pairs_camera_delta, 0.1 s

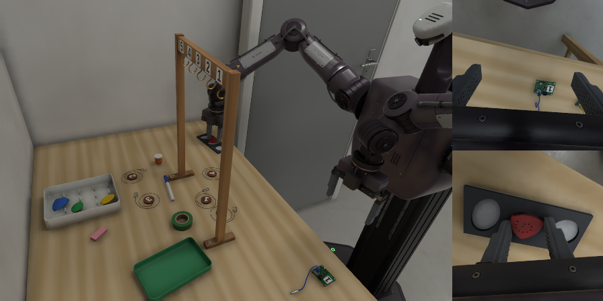R -51 -53 1265, -10 86 51, 84 34 -42, 39. L 321 142 776, -7 84 54, 57 48 -67, 110. Base. Camera 676, 7 -84 -55

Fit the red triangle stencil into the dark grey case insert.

R: position x=+0 y=+4 z=+1 rotation rx=+0.3 ry=-0.3 rz=+0.4 grip=-3 | L: position x=+0 y=+0 z=+0
